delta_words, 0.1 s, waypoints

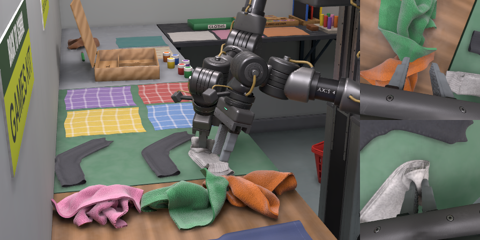R 59 600 1463, -2 94 35, 22 -34 91, 8. L 89 521 1201, -30 95 -9, -30 0 95, 37. Base. Camera 1437, 0 34 94, 100 1 0

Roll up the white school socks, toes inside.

R right 0 tipaway 0 close 4 L right 0 tipright 1 B500500500
